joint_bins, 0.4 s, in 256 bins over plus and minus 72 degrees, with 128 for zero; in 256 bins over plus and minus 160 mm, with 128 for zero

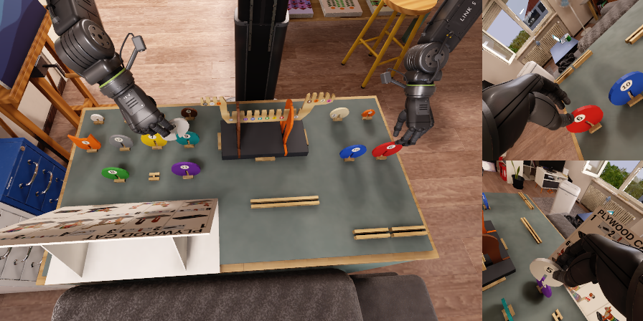R joints 80 49 -96 72 116 -44 -20, 604 -234 234, -18 23 -96, 83 56 -3, 1, tips 13 31 104, 19 45 105, 6 45 105, -8 34 48, -18 34 43. L joints 78 63 -121 95 14 -31 94, 539 361 118, 12 1 -99, -99 -8 -12, 15, tips 13 -25 105, 20 -53 105, 6 -53 105, -8 -33 55, -18 -33 50. Torso joints 912. Base. Camera 931 -64 710, -46 0 -89, -3 100 1

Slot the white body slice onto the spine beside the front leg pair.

134 119 132 137 128 115 125 0 128 128 128 128 128 128 128 128 128 128 128 128 128 128 128 128 128 128 128 128 128 128 49 128 128 128 128 128 128 128 128 128 128 128 128 128 128 128 128 128 128 128
